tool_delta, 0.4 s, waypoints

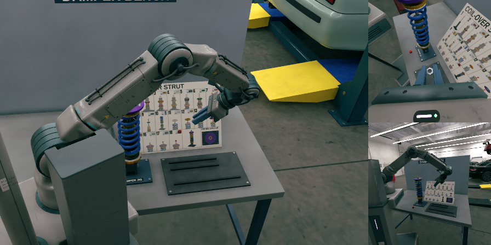R 91 762 998, -70 71 9, 13 0 99, 16. Base. Camera 1053, 4 62 79, 100 -6 0

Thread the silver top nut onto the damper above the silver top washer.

R599489527529501472495 B500500500
